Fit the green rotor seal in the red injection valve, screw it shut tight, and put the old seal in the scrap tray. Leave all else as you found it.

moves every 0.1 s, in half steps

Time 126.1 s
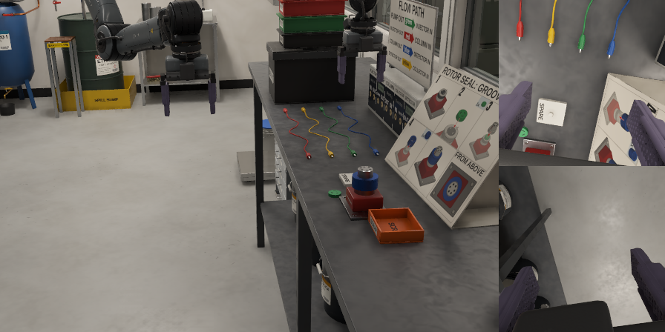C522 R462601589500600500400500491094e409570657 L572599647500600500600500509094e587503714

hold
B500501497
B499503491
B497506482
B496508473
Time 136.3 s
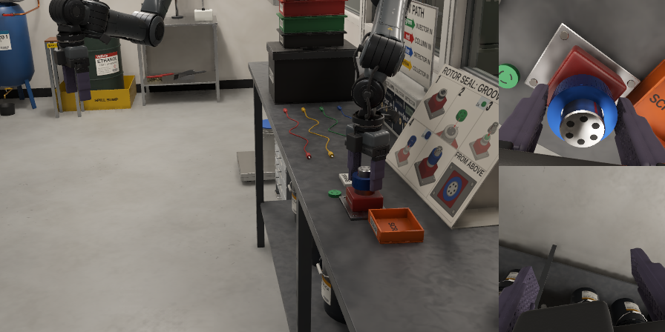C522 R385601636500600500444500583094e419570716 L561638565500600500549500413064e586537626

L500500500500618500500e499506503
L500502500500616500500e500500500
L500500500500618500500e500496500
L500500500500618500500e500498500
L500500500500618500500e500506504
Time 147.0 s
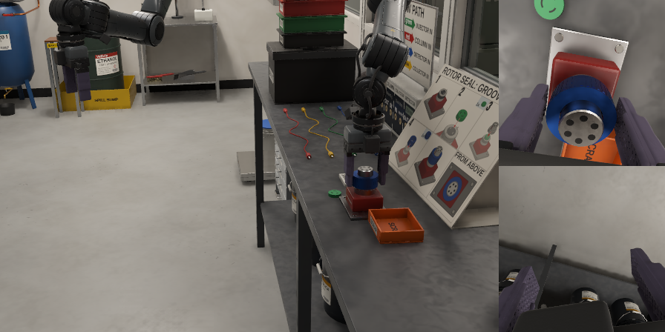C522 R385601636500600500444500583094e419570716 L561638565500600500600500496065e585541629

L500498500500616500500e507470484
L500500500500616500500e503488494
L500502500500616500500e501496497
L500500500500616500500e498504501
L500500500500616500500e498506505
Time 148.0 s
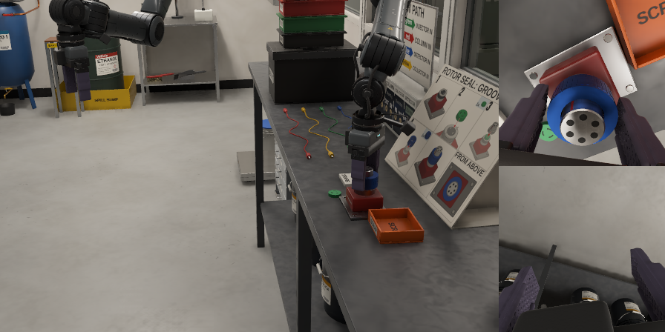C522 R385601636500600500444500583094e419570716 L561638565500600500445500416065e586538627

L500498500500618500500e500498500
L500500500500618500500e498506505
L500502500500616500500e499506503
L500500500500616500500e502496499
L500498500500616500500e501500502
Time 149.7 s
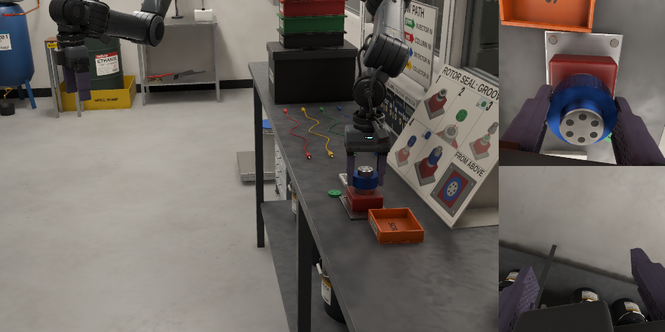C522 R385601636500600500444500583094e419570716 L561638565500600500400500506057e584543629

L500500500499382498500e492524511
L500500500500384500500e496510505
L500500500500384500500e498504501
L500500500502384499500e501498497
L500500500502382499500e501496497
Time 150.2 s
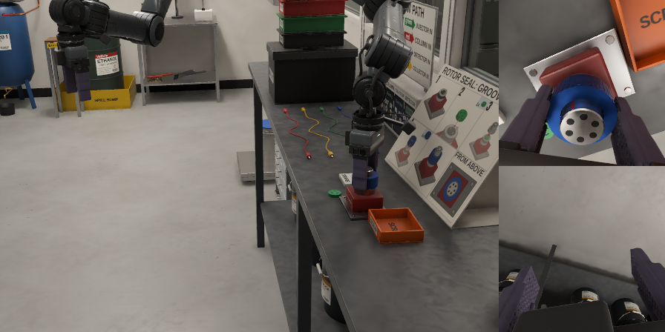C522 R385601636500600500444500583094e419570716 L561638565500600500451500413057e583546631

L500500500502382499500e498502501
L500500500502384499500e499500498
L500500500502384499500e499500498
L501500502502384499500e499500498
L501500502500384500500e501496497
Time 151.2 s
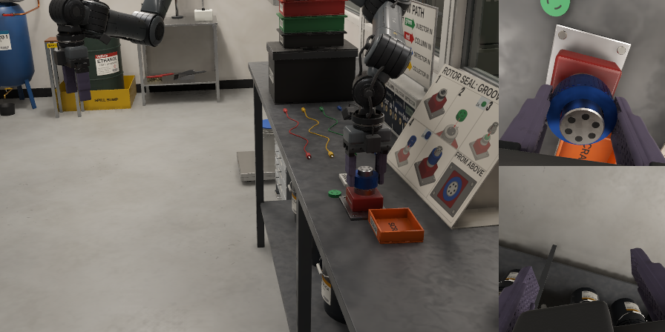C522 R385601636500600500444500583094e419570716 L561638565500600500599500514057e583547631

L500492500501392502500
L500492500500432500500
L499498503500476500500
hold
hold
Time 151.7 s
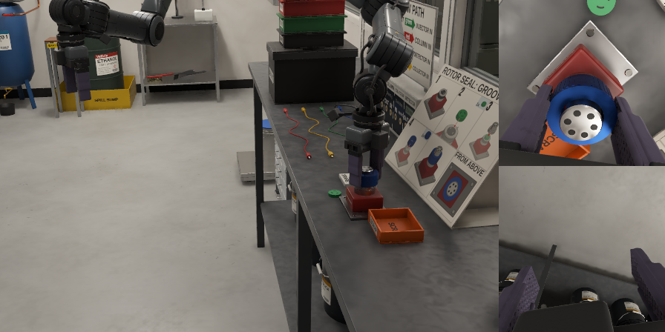C522 R385601636500600500444500583094e419570716 L561637565500600500578500562057e582549632

L499484498500530500500e520458486
L500466500500560500500e528438484
L502446499500570500500
L503442501501570502500
L523458501500570500500
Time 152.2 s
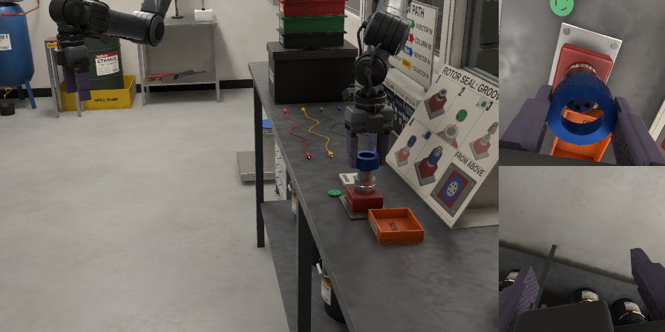C522 R385601636500600500444500583094e419570716 L562625565500600500599500511057e587537630

L550482504500570500500e515480514
L576502508500570500500
L587516508500570500500
L575538504499570498500e501508511
L550564504499570498500e490534506
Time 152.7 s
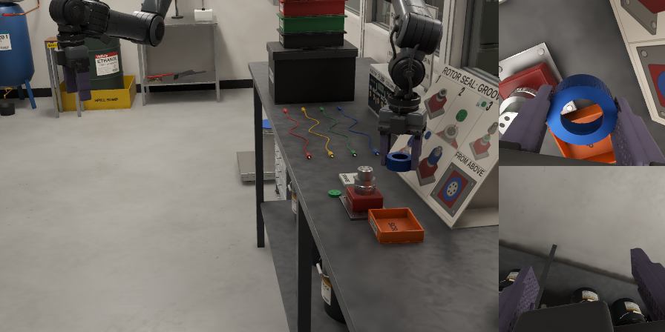C522 R385601636500600500444500583094e419570716 L582630567500600500585500447057e590533634

L523586503500570500500e479546496
L507592501500568500500e474544487
L497582499499560498500e478528480
L497566499499546498500
L500540500498526501500
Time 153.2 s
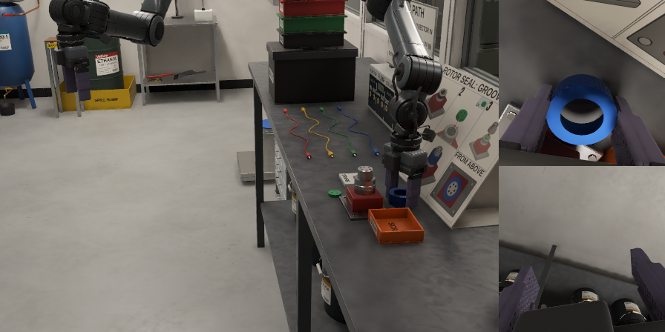C522 R385601636500600500444500583094e419570716 L583652567500600501546500411057e584543629

L500518500498508501513
L500506500
hold
hold
hold
hold
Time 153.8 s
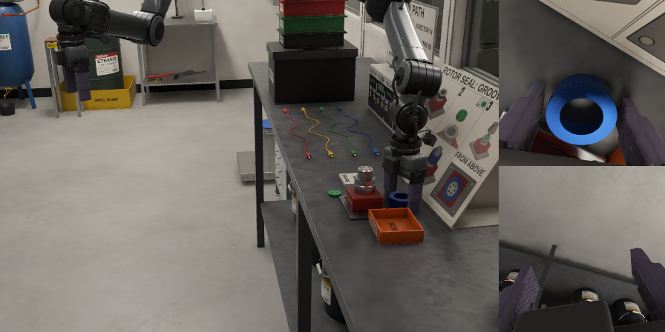C522 R385601636500600500444500583094e419570716 L583653567500600500544500410070e584544629

L500484500
L500466500
L498446501e515488519
L491434500500502500476e516490525
L469436499
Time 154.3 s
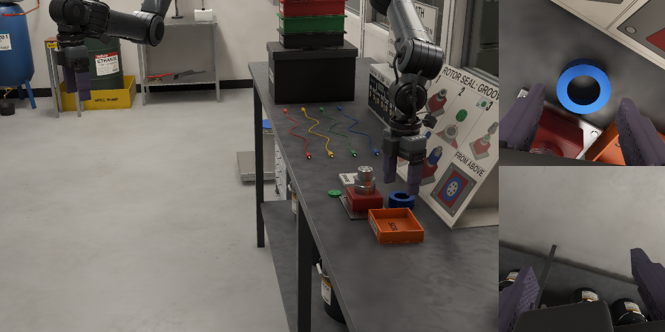C522 R385601636500600500444500583094e419570716 L582640567500600500544500410070e587540633

L444442495502502499500
L425448494502502499500
L423452493501502502500
L435464495501502502500
L451482495500502500500
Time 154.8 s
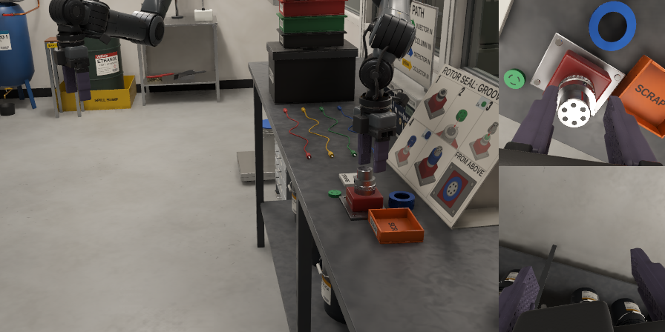C522 R385601636500600500444500583094e419570716 L564628565500600500542500409046e587538631

L474512499500502500500
L491534500
L498530501
L500514500
hold
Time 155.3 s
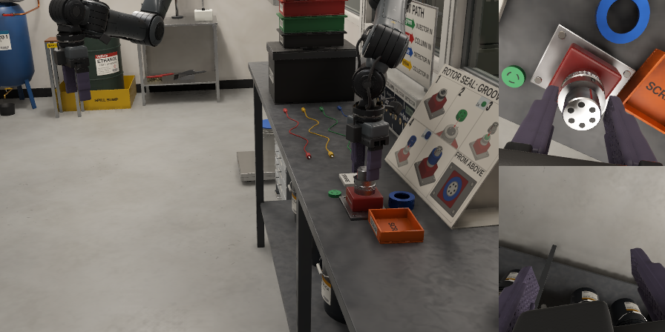C522 R385601636500600500444500583094e419570716 L561633565500600500542500409046e586540630

hold
L499500498500500500477
hold
L500500500
hold
hold
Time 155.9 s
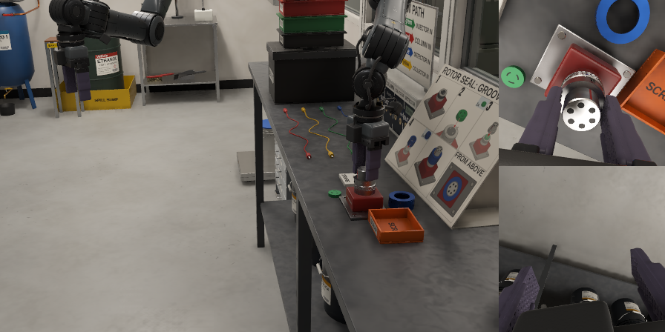C522 R385601636500600500444500583094e419570716 L561633565500600500542500409034e586540630

hold
hold
hold
L501482502
L506468506
L525470527
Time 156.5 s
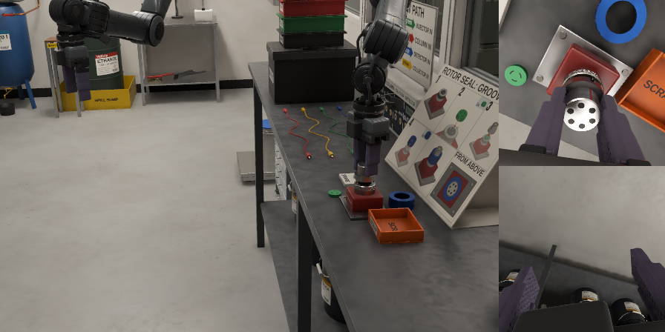C522 R385601636500600500444500583094e419570716 L562630566500600500541500409033e587539631

L545484551
L559506568
L561528571
L553554562
L545570551e494534551
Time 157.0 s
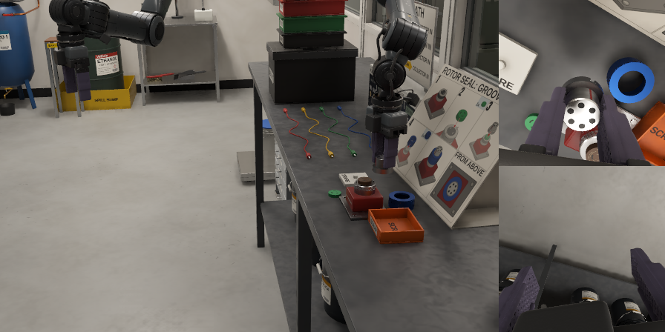C522 R385601636500600500444500583094e419570716 L576635583500600500542500409033e592539649

L527574531e482550533
L513568515e480544514
L504544503
L502520499500500500513
L502506499
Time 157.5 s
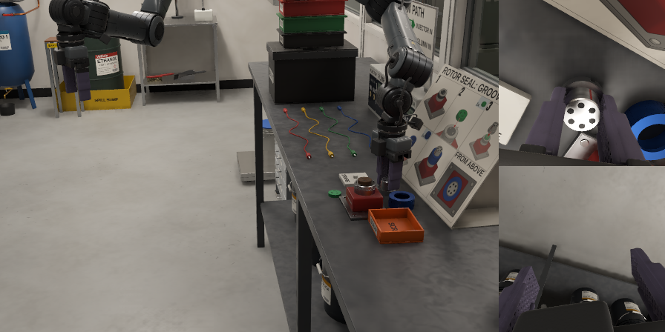C522 R385601636500600500444500583094e419570716 L580650587500600500542500409033e589548653

hold
hold
hold
hold
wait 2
L500484500
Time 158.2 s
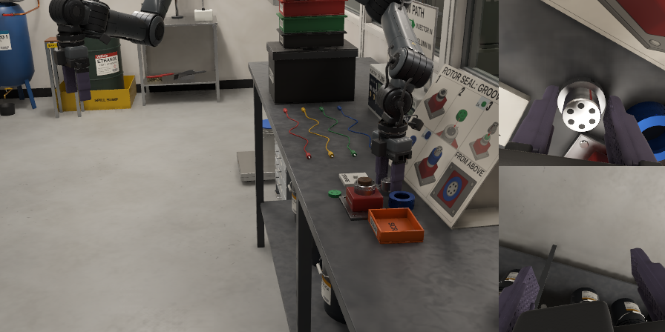C522 R385601636500600500444500583094e419570716 L580650587500600500542500409046e589548652

L500466500
L498450497
L491444491500500500496
L474452471
L456464447
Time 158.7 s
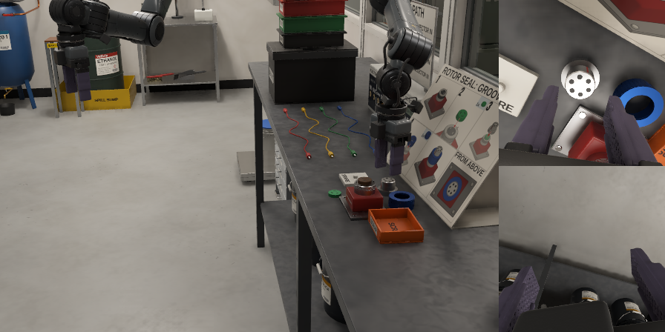C522 R385601636500600500444500583094e419570716 L578637584500600500542500409046e591543651

L444472433
L441476432
L444482437
L453490444e484478431
L472512467e490482453
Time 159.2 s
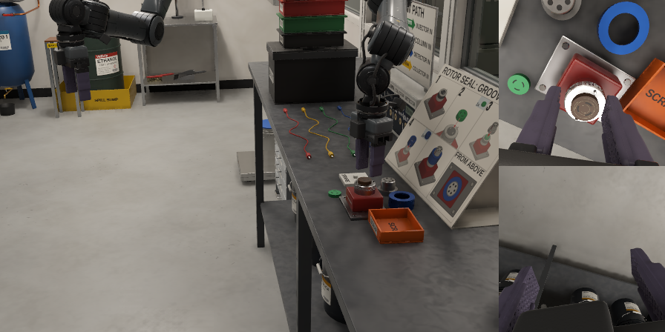C522 R385601636500600500444500583094e419570716 L563632567500600500542500409042e586542632

L490530490
L497528502
L500514500
hold
hold
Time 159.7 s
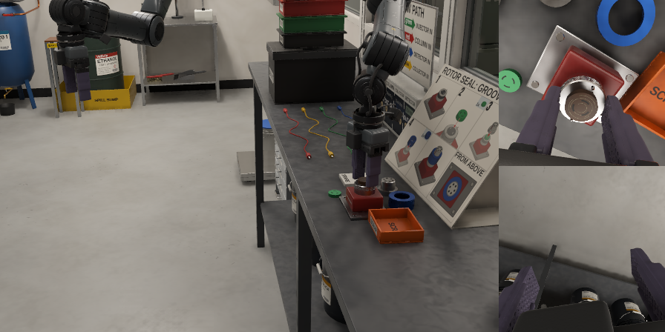C522 R385601636500600500444500583094e419570716 L561637565500600500542500409042e585542629

L500500500500500500478
hold
hold
hold
hold
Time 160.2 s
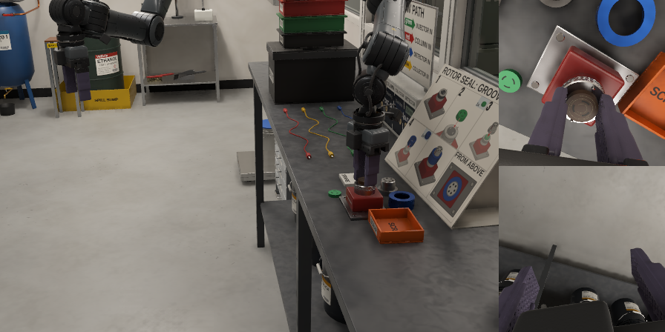C522 R385601636500600500444500583094e419570716 L562637565500600500542500409030e585542629

hold
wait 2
L500484500
L501470497
L507474480
L514488460
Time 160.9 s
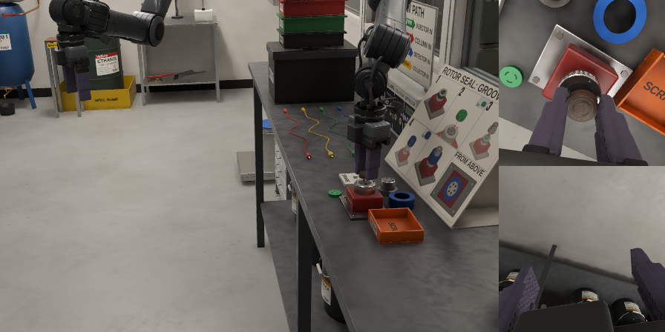C522 R385601636500600500444500583094e419570716 L562632564500600500542500409030e585541629

L523510439
L530530423
L532538418
L529538422
L524534441
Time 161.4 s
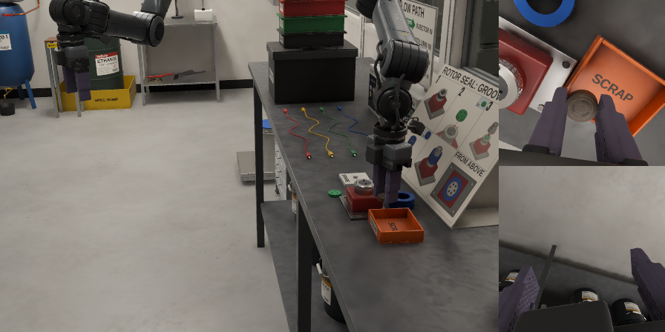C522 R385601636500600500444500583094e419570716 L570640544500600501542501409030e573540610

L516528459
L513528470
L511526475
L506526485
L501534497
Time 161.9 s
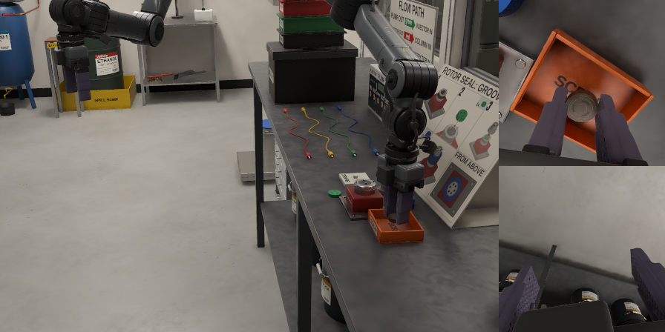C522 R385601636500600500444500583094e419570716 L573646536500600500542500409030e556543598

L498534501e436512472
L498520497e452504479
L503508494499500498512e476502490
Le493502499
hold
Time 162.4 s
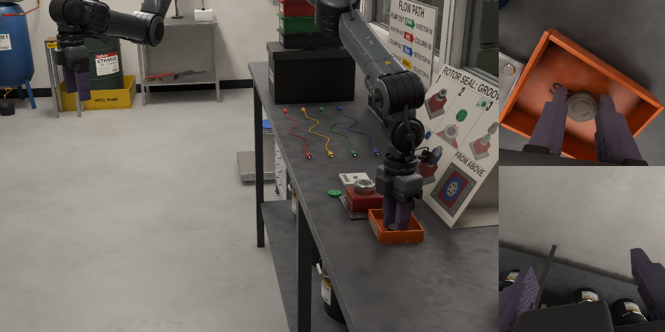C522 R385601636500600500444500583094e419570716 L573652536500600500542500409030e547545594

hold
hold
hold
L501500502
hold
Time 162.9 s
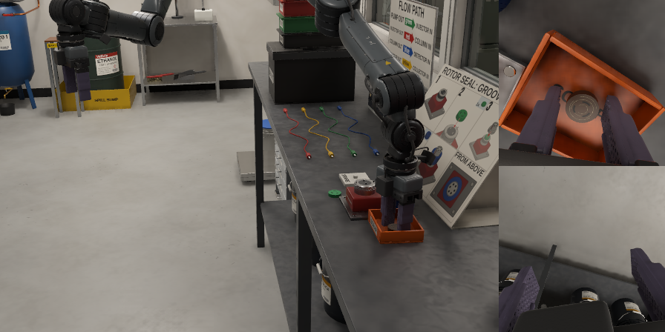C522 R385601636500600500444500583094e419570716 L573652536500600500542500409042e547545594

hold
hold
L497494504501504502500e524494510
L498482501500506500500e547488517
L503474498499506498500
L500470500500508500500
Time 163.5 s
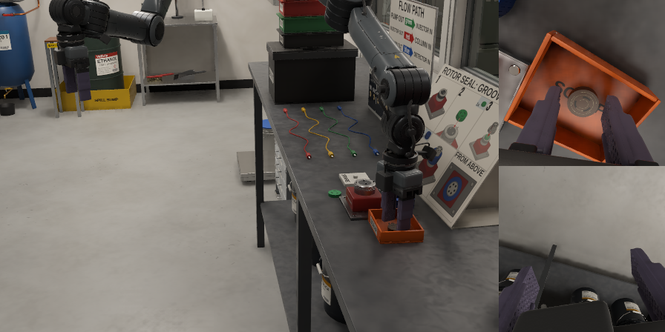C522 R385601636500600500444500583094e419570716 L573649536500600500538500408042e555542597

L496466509501512502500
L493460513501516502500e557474528
L493458513500516500500e552480531
L490458515500516500500e544484530
L480460534501522502500e551492545
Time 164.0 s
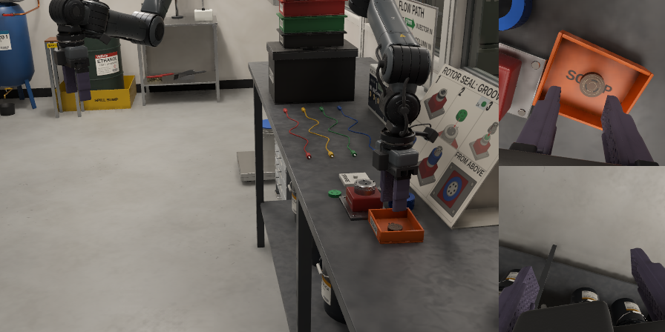C522 R385601636500600500444500583094e419570716 L571638539500600500525500403042e569536605

L470460556501530502500e560500565
L464472575500534500500
L457488584500536500500
L452500591501536502500
L449502593501536502500
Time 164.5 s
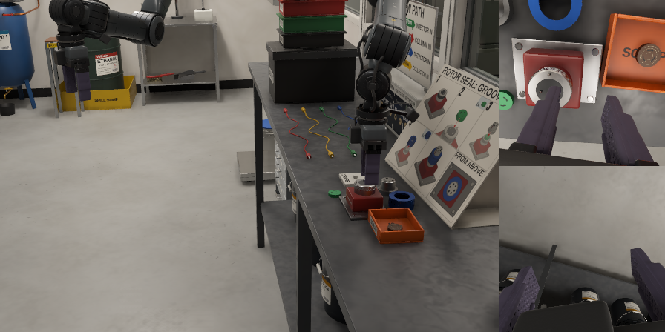C522 R385601636500600500444500583094e419570716 L562632557501600500497500400042e584537623

L451508592501538502500
L451514589501538502500
L457532582501538502500
L463554569500536500500e498538542
L474560547500536500500e492542530
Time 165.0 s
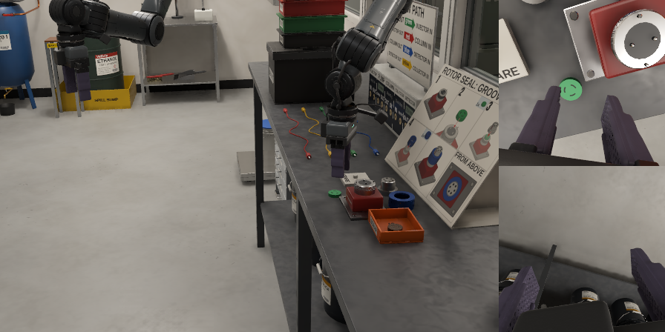C522 R385601636500600500444500583094e419570716 L549639582500600500459500409042e588541637

L486552524501538502500e491528512
L497530504500528500500e491518505
L500512500e495510503
Le498504501
hold
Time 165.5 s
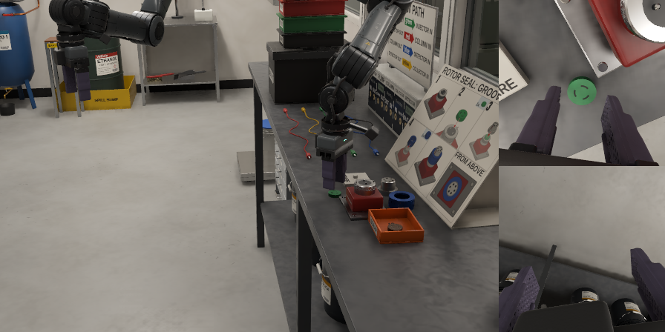C522 R385601636500600500444500583094e419570716 L547647585500600500442500419042e587546639

hold
L502506499
L503516498
L502522499
L500524500
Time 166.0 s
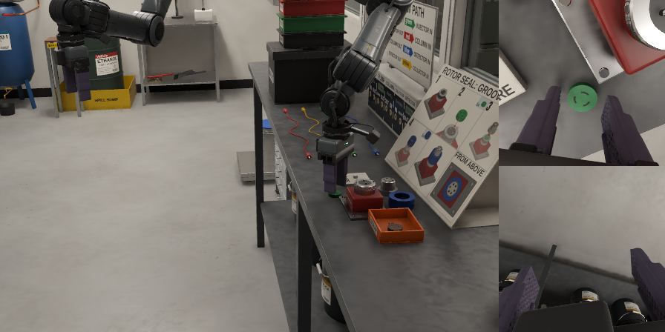C522 R385601636500600500444500583094e419570716 L547650585500600500442500419042e586547638

L500520500
L500510500
L500504500
hold
hold
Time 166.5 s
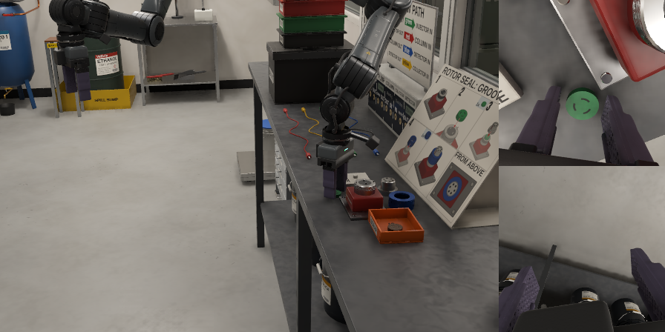C522 R385601636500600500444500583094e419570716 L547652585500600500442500418042e585548638

L500500500500500500479
hold
hold
hold
hold
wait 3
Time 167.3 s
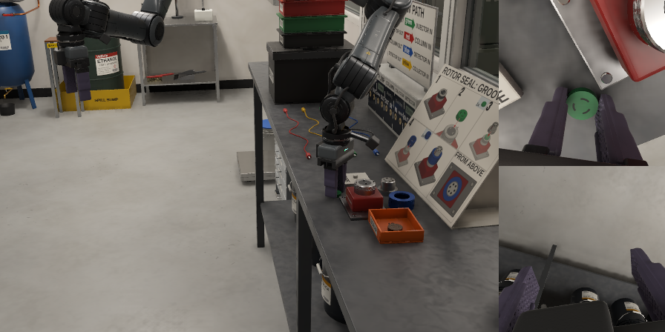C522 R385601636500600500444500583094e419570716 L547652585500600500442500418030e585548638

L500482500500502500500
L503462496500504500500
L510440485500504500500
L518426474500506500500
L531428457502508499500
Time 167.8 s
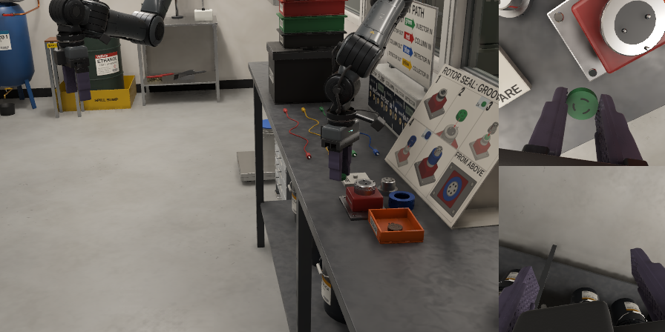C522 R385601636500600500444500583094e419570716 L550638581500600499439500421030e588542637

L543442442503508501500
L547462432500506500500
L546482435500506500500
L533504456500506500500
L517516477499504498500
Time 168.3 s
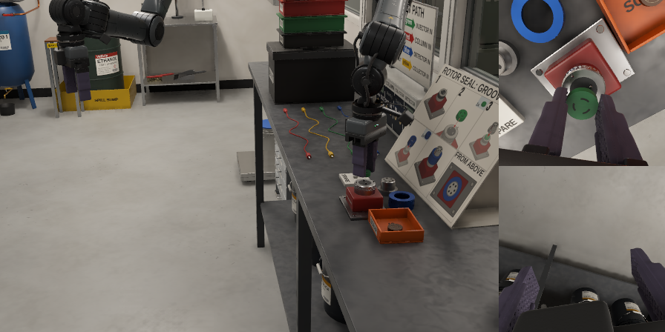C522 R385601636500600500444500583094e419570716 L561632566500600500434500425030e587535628

L505514493
hold
L502500499
hold
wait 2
L500504500
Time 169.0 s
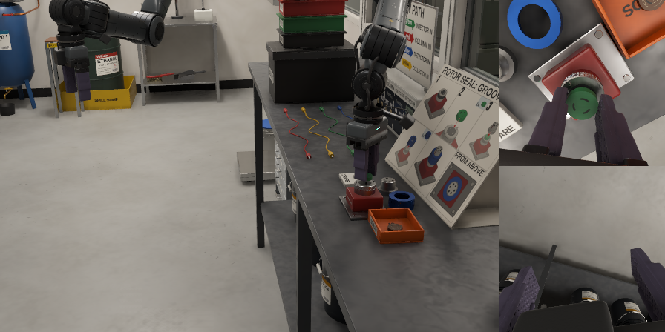C522 R385601636500600500444500583094e419570716 L561634565500600500434500425030e587536627

L498510501
L498512501
L500512500
L500510500
hold
hold
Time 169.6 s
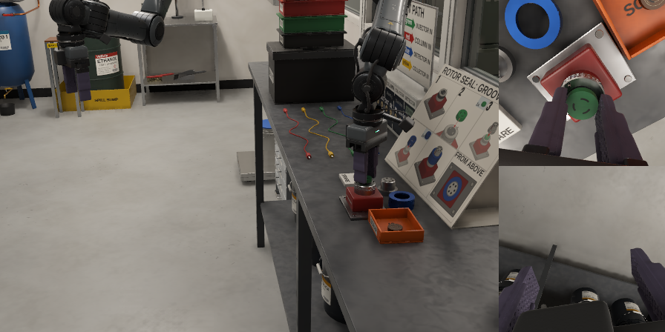C522 R385601636500600500444500583094e419570716 L561635565500600500434500425030e586536627

L500504500500452500500
L500500500498404501500
L501498502500386500500
L500498500500390500500e490528510
L499500498500416500500e497508502
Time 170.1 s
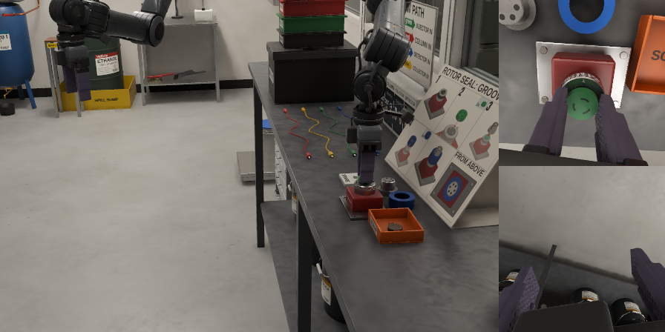C522 R385601636500600500444500583094e419570716 L561635565500600500506500400030e584543630

L501502502500444500500
L503502501500472500500
L500502500
L499504498
L500508500
